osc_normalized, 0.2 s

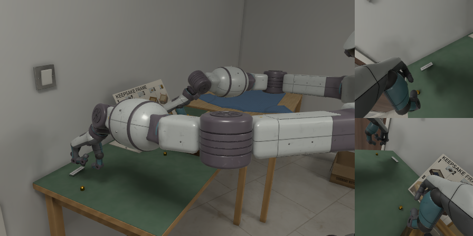R 862 63 127, -1 0 -100, 92 39 -1, 15, tips 24 34 133, 26 83 135, 9 54 93. L 960 479 91, 0 -1 -100, -98 -19 0, 15, tips 24 -34 133, 26 -82 135, 9 -55 92. Base. Camera 200 1128 637, 48 -81 -34, -85 -52 3

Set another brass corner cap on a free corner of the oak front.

[0.062, 0.093, -0.137, 0.000, 0.000, 0.000, 0.75, 0.000, 0.000, 0.000, 0.000, 0.000, 0.000, 0.000, 0.000, 0.000, 0.078, 0.113, -0.158, 0.006, -0.003, 0.023, 0.76, 0.000, 0.000, 0.000, 0.000, 0.000, 0.000, 0.000, 0.000, 0.000, 0.000, 0.000, 0.000]
